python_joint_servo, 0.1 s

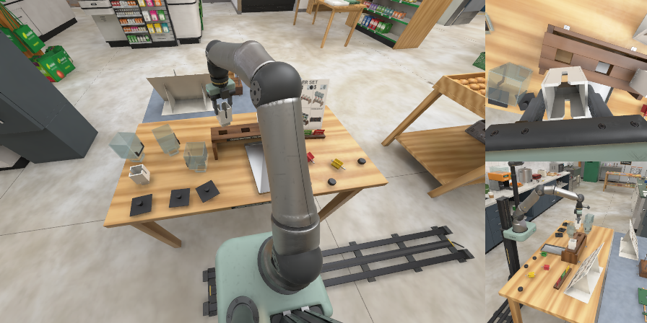R joints -3 37 14 67 -9 77 -4, 642 124 297, 0 0 -100, 35 -93 0, 58. Torso joints 587. Base. Camera 5 138 740, 59 -10 -80, -16 -99 0
arm.servo_j([-0.060, 0.650, 0.251, 1.176, -0.155, 1.336, -0.065])
arm.gripper.move(0.058)
torso.move(0.587)
base.move(0.000, 0.000, 0.000)

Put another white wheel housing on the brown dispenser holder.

arm.servo_j([0.001, 0.646, 0.208, 1.220, -0.135, 1.292, -0.014])
arm.gripper.move(0.048)
